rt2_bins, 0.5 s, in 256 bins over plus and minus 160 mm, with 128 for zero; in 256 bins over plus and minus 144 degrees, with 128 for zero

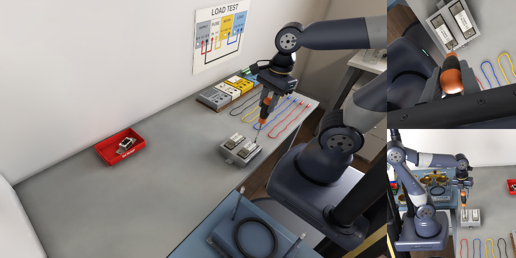R 281 69 222, 1 3 -100, 96 -26 1, 29. Base. Camera 51 693 637, 50 -57 -65, -72 -69 5

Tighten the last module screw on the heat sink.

0 127 128 124 128 128 166 254 128 128 128
